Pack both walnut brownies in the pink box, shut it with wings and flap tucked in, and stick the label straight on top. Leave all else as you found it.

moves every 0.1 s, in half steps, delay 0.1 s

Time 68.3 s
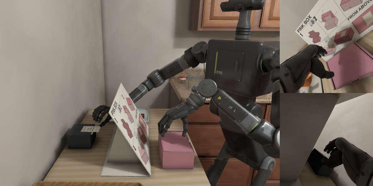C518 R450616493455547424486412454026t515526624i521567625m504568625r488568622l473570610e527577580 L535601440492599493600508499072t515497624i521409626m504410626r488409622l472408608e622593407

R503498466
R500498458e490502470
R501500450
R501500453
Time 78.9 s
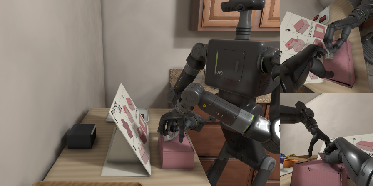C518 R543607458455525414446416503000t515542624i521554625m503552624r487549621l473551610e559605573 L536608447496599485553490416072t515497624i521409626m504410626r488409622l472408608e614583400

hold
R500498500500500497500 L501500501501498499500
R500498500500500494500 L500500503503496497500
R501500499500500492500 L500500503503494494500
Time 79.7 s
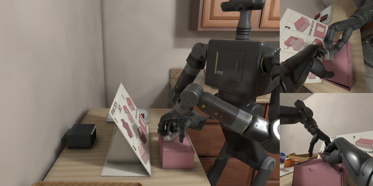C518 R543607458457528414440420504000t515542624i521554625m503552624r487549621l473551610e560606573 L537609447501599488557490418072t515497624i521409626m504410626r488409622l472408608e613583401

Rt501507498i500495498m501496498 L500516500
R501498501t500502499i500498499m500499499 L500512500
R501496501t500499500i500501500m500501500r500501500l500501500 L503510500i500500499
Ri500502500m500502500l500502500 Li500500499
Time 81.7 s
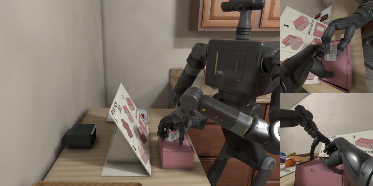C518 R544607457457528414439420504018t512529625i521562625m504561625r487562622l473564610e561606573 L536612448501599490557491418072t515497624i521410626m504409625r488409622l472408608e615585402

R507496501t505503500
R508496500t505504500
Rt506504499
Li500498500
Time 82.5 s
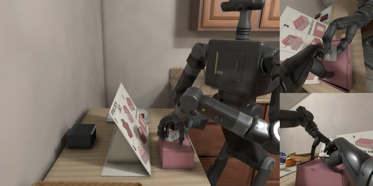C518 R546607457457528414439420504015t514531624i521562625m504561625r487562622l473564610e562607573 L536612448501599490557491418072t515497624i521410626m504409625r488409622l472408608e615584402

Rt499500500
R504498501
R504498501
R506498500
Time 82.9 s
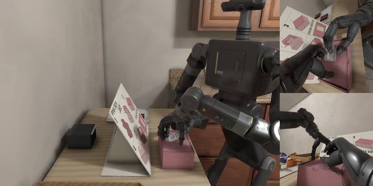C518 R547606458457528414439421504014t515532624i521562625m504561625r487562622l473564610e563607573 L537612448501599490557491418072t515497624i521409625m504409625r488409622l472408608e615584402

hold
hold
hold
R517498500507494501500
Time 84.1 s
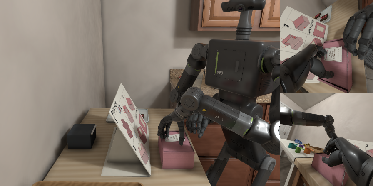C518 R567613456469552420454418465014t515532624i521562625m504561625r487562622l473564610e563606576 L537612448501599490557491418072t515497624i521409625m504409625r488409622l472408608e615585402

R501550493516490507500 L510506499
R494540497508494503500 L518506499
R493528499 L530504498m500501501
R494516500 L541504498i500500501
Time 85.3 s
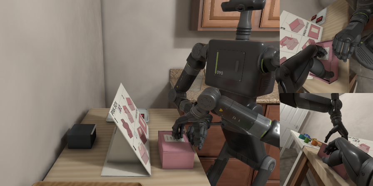C518 R567625455472558424460421454014t515532624i521562625m504561625r487562622l472564608e561605576 L552611447501599489557490419072t515497624i521411626m504410626r488409622l472408608e627586397

Rl499500501 L418492523
L421506523
L445516516
L479516510
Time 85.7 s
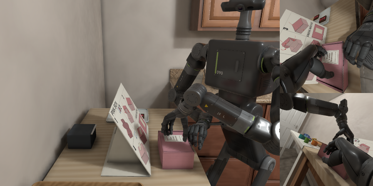C518 R567624455472558424460421454014t515532624i521562625m504561625r487562622l472565609e561605576 L539610451502599488557489419072t515497624i521410626m504409626r488409622l472408608e614584402

L506512503
L528508500
Rl501500500 L542506500
L548506500
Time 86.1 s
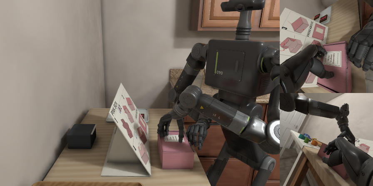C518 R567624455472558424460421454014t515532624i521562625m504561625r487562622l472564609e561605576 L539612452501599489557491419073t515497624i521409625m504409625r488409622l472408608e615586402

L551506500
L551504500
L548504500m500501500
L540500500
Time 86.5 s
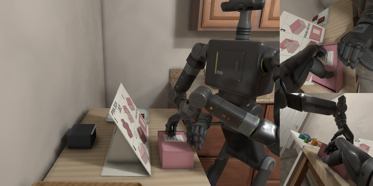C518 R567625455473558424460421454014t515532624i521562625m504561625r487562622l473564609e561605576 L547612452500599489557491419073t515497624i521409625m504409625r488409622l472408608e621587400

L527494498
L501484490
L472478480
L439482465
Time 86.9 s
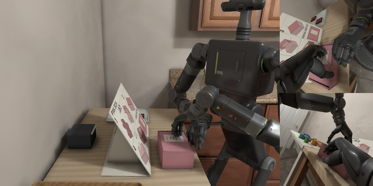C518 R567624455472558424460421454014t515532624i521562625m504561625r487562622l473564609e561605576 L552611452501599489557490419072t515497624i521410626m504410625r488409622l472408608e625586398

L421496455
L428508456
L452516469
L483516483
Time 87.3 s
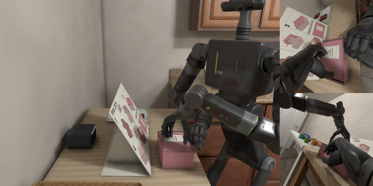C518 R567625455472558424460421454014t515532624i521562625m504561625r487562622l473564609e561605576 L539610444502599489557490419072t515497624i521410626m504410625r488409622l472408608e616583399

L508512494
L528508500
L541506501
L548506500
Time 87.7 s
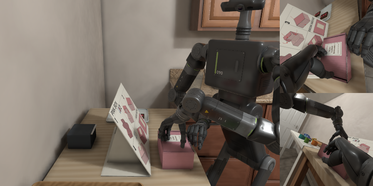C518 R567624455473558424460421454014t515532624i521562625m504561625r487562622l473564609e561605576 L538612442501599489557491419073t515497624i520409625m504410625r488409622l472408608e617583399

L551506500m500499500
L550504501i501502500
L547504501
R500498500 L540500500i501502500
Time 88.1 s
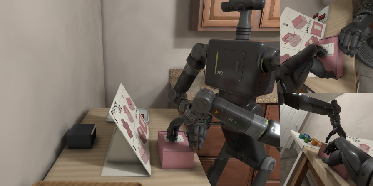C518 R567625455473558424460421454014t515532624i521562625m504561625r487562622l473564609e561605576 L547612442500599489557491419073t515497624i521409625m504409625r488409622l472408608e625584396

L530494501
L516484501
L504476501m500501500
L497480500i500499500
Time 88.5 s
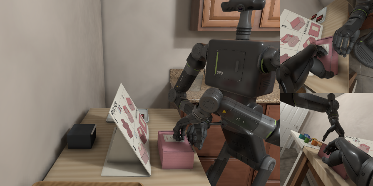C518 R567624454472558424460421454014t515532624i521562625m504561625r487562622l473564609e561605576 L553610442501599489557490419072t515497624i522411625m504409625r488409622l472408608e629583394

hold
hold
hold
R504492504 L501492499
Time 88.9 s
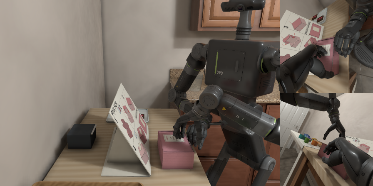C518 R567624454473558424460421454014t515532624i521562625m504561625r487562622l473564609e561605576 L552609442501599488557490419072t515497624i522410625m504410625r488409622l472408608e628583394

R509484511t500497500i500502500m500503500r500503500l500503500 L500482494e497498500
R513472524t500491500i500508500m500509500r500508500l500508500 L501466484
R511462537t500486500i500513500m500514500r500511500l500512500 L503454477500500503500
R504452555t500483500i500516500m500517500r500512500l500513500 L507446467500500508500
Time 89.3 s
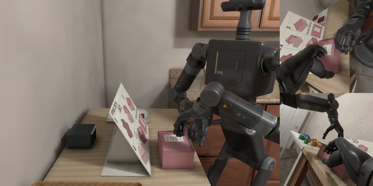C518 R569621457473558424460421454026t515527624i521567625m504567625r487568622l473570609e562605578 L553604440501599489557490419072t515497624i522410625m504410625r488409622l472408608e628582394

R496446569t500485500i500514500m500514500r500514500l500512500 L508446460500500511500
R488442581i500509500r500511500e475452574 L510444453499500513500
R483442582t500496500l500505500e471442575 L511446452500500514500
R482446578l500503500 L511450455500500514500
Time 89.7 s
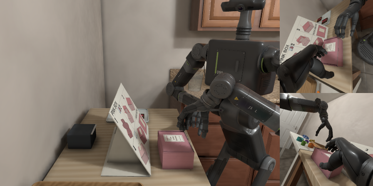C518 R568610471472559424460421454058t515510624i521584625m504584625r487584622l473584610e559598590 L554594432493599488558494419072t515497624i522410625m504410625r488409622l472408608e632577389

R483452571 L510456459499500513500
R486464554 L507468467499500510500
R490474535 L503478477
R494486517 L501488490500500503500
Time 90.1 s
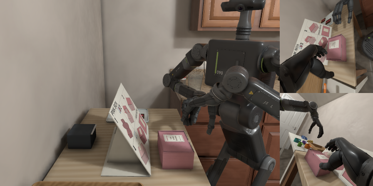C518 R565601485473558424460421454060t515509624i521584625m504584625r487585622l473587610e554585604 L556586424485598488558499419072t515497624i522410625m504410625r488409622l472408608e639573385

hold
hold
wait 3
R497500500 L499500499
hold
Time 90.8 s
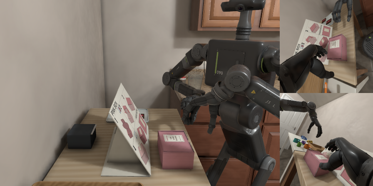C518 R564601486473558424460421454059t515509624i521584625m504584625r487585622l473587610e554584605 L556585424484598488558499419072t515497624i522410625m504410625r488409622l472408608e639572385

R499500499
hold
hold
hold
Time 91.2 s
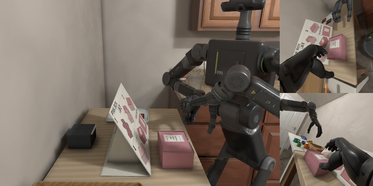C518 R564601485472558424460421454059t515509624i521584625m504584625r487585622l473587610e554584605 L556585423484598488558499419072t515497624i522410625m504410625r488409622l472408608e639572385

hold
hold
hold
hold
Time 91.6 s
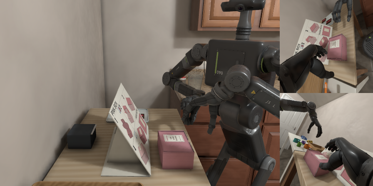C518 R564601485472558424460421454059t515509624i521584625m504584625r487585622l473587610e554584605 L556585423484598488558499419072t515497624i522410625m504410625r488409622l472408608e639572385

done
